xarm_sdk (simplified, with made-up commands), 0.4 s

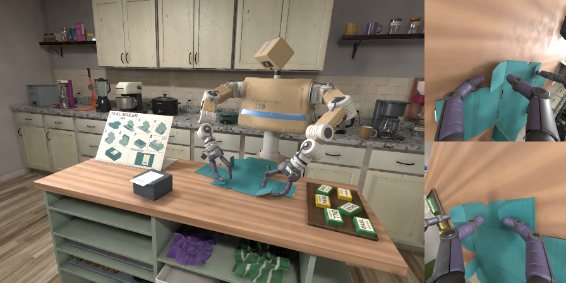R 554 -47 34, 14 57 -81, -19 -79 -58, 34, tips 0 -29 146, 0 22 145. L 551 159 33, 14 -57 -81, 20 -78 59, 41, tips 0 29 146, 0 -29 146. Base. Camera 1411 366 468, -84 -48 -27, -50 86 3
right.set_servo_cartesian([554.2, -47.2, 33.7, -144.3, -0.3, -13.5])
right.set_gripper_position(231)
right.move_thumb(0.0, -28.8, 145.8)
right.move_index(0.0, 22.1, 145.1)
left.set_servo_cartesian([550.6, 158.7, 32.8, 143.8, 0.0, 14.1])
left.set_gripper_position(276)
left.move_thumb(0.0, 28.9, 146.4)
left.move_index(0.0, -28.6, 146.4)
base.move(0.0, 0.0, 0.0)

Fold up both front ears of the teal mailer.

right.set_servo_cartesian([553.4, -47.6, 27.9, -144.0, -0.2, -13.5])
right.set_gripper_position(400)
right.move_thumb(0.0, -28.4, 145.5)
right.move_index(0.0, 47.3, 149.2)
left.set_servo_cartesian([551.0, 118.1, 42.4, 144.0, -0.2, 14.3])
left.move_index(0.0, -29.1, 146.5)
base.move(0.0, 0.2, 0.0)
